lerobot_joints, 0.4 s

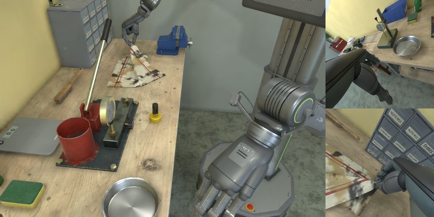R joints -30 72 115 26 -55 75, 362 -677 93, -1 0 -100, 75 -66 0, 0, tips 20 49 148, 28 66 147, 8 64 150, -12 51 66, -26 50 60. L joints 31 12 94 8 -86 9, 728 265 140, 0 0 -100, -100 0 0, 114, tips 18 13 147, 25 -124 148, 5 -124 149, -15 -125 145, -33 -123 122. Torso joints 932. Camera 1015 423 619, -49 -62 -61, -78 62 0
{"right_j1.pos": -29.9, "right_j2.pos": 71.6, "right_j3.pos": 114.8, "right_j4.pos": 25.5, "right_j5.pos": -55.2, "right_j6.pos": 74.7, "right_grip.pos": 0, "right_thumb_x.pos": 19.7, "right_thumb_y.pos": 49.3, "right_thumb_z.pos": 148.4, "right_index_x.pos": 28.3, "right_index_y.pos": 66.4, "right_index_z.pos": 147.4, "right_middle_x.pos": 7.5, "right_middle_y.pos": 63.8, "right_middle_z.pos": 149.7, "right_ring_x.pos": -11.9, "right_ring_y.pos": 50.8, "right_ring_z.pos": 66.4, "right_little_x.pos": -26.1, "right_little_y.pos": 49.8, "right_little_z.pos": 60.2, "left_j1.pos": 30.5, "left_j2.pos": 11.9, "left_j3.pos": 94.0, "left_j4.pos": 8.4, "left_j5.pos": -86.5, "left_j6.pos": 9.3, "left_grip.pos": 100, "left_thumb_x.pos": 17.9, "left_thumb_y.pos": 12.6, "left_thumb_z.pos": 147.0, "left_index_x.pos": 25.1, "left_index_y.pos": -124.1, "left_index_z.pos": 148.4, "left_middle_x.pos": 4.8, "left_middle_y.pos": -124.5, "left_middle_z.pos": 149.1, "left_ring_x.pos": -14.9, "left_ring_y.pos": -125.3, "left_ring_z.pos": 144.6, "left_little_x.pos": -33.4, "left_little_y.pos": -122.9, "left_little_z.pos": 122.4, "t1.pos": 931.8}

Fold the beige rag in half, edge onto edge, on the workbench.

{"right_j1.pos": -23.1, "right_j2.pos": 60.4, "right_j3.pos": 103.9, "right_j4.pos": 24.0, "right_j5.pos": -52.5, "right_j6.pos": 61.6, "right_grip.pos": 0, "right_thumb_x.pos": 23.9, "right_thumb_y.pos": 92.1, "right_thumb_z.pos": 124.6, "right_index_x.pos": 24.6, "right_index_y.pos": 51.8, "right_index_z.pos": 140.6, "right_middle_x.pos": 5.7, "right_middle_y.pos": 42.3, "right_middle_z.pos": 136.7, "right_ring_x.pos": -12.4, "right_ring_y.pos": 51.3, "right_ring_z.pos": 66.9, "right_little_x.pos": -25.3, "right_little_y.pos": 49.0, "right_little_z.pos": 60.8, "left_j1.pos": 30.5, "left_j2.pos": 12.0, "left_j3.pos": 94.0, "left_j4.pos": 8.5, "left_j5.pos": -86.4, "left_j6.pos": 9.3, "left_grip.pos": 100, "left_thumb_x.pos": 17.9, "left_thumb_y.pos": 12.6, "left_thumb_z.pos": 147.0, "left_index_x.pos": 25.1, "left_index_y.pos": -124.1, "left_index_z.pos": 148.4, "left_middle_x.pos": 4.8, "left_middle_y.pos": -124.5, "left_middle_z.pos": 149.1, "left_ring_x.pos": -14.9, "left_ring_y.pos": -125.3, "left_ring_z.pos": 144.6, "left_little_x.pos": -33.4, "left_little_y.pos": -122.9, "left_little_z.pos": 122.4, "t1.pos": 931.9}
